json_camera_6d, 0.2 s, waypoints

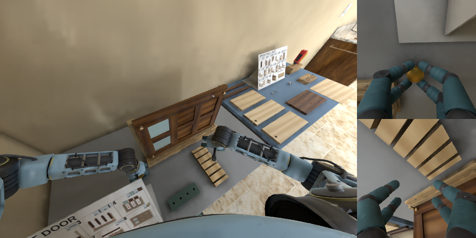R 187 144 668, 8 34 94, -97 -19 15, 59, tips 19 -38 131, 19 38 131, -19 38 131, -19 -38 131. L -200 297 631, 0 64 77, -90 34 -28, 6, tips 18 11 130, 19 -11 131, -19 -16 129, -19 8 130. Base. Camera 1463, 0 -64 -77
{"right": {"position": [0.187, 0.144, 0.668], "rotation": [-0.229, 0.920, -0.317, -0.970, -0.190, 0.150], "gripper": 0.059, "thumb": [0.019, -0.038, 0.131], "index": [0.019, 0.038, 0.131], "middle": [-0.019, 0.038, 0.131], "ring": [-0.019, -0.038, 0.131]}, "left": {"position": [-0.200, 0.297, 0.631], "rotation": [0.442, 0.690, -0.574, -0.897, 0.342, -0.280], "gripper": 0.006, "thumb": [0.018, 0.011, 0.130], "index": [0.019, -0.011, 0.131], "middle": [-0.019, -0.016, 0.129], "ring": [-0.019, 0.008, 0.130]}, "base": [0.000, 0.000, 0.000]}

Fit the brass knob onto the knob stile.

{"right": {"position": [0.187, 0.144, 0.668], "rotation": [-0.229, 0.920, -0.317, -0.970, -0.191, 0.149], "gripper": 0.059, "thumb": [0.019, -0.038, 0.132], "index": [0.019, 0.038, 0.131], "middle": [-0.019, 0.038, 0.131], "ring": [-0.019, -0.039, 0.131]}, "left": {"position": [-0.200, 0.289, 0.622], "rotation": [0.442, 0.690, -0.573, -0.897, 0.342, -0.280], "gripper": 0.000, "thumb": [0.018, 0.005, 0.128], "index": [0.019, 0.002, 0.125], "middle": [-0.019, -0.008, 0.127], "ring": [-0.019, -0.004, 0.124]}, "base": [0.000, 0.000, 0.000]}
